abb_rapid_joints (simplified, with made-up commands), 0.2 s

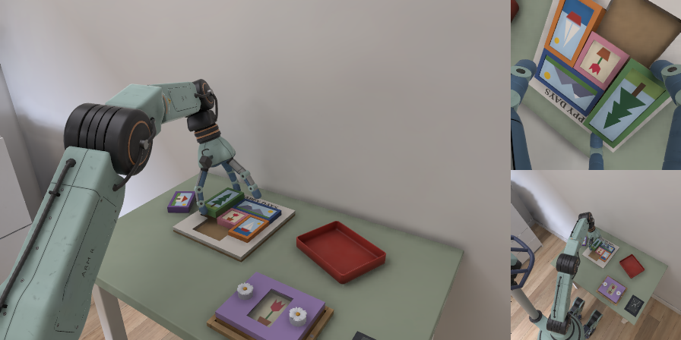R joints -22 29 59 -25 87 -64, 573 115 53, -1 -37 -93, 2 93 -37, 131, tips 0 -80 147, 67 36 146, -56 33 146. Torso joints 31. Base. Camera -83 -428 534, 73 52 -44, 57 -82 -4
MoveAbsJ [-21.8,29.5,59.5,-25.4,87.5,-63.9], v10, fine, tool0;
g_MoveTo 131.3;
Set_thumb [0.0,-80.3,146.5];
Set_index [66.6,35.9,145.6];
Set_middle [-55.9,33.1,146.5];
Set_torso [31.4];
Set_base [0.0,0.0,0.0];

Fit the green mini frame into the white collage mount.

MoveAbsJ [-21.6,29.4,60.4,-25.3,86.6,-63.7], v30, fine, tool0;
g_MoveTo 116.4;
Set_thumb [0.0,-79.7,147.0];
Set_index [58.7,34.4,147.5];
Set_middle [-46.1,31.7,147.3];
Set_base [-0.1,0.2,0.0];
